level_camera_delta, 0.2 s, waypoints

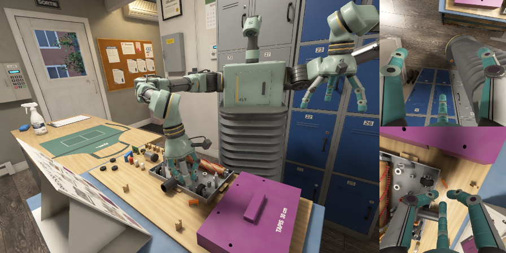R -31 340 461, 16 98 -6, -79 9 -61, 19, tips 0 -18 147, 15 9 147, -15 9 147. L 450 158 570, 0 100 0, -100 0 4, 142, tips 0 82 147, 71 -41 147, -71 -41 147. Base. Camera 445, -2 34 94, 100 7 0

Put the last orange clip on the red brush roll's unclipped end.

R500537488499444496499i500500500m500500500 L500500500500501500500 B500500500
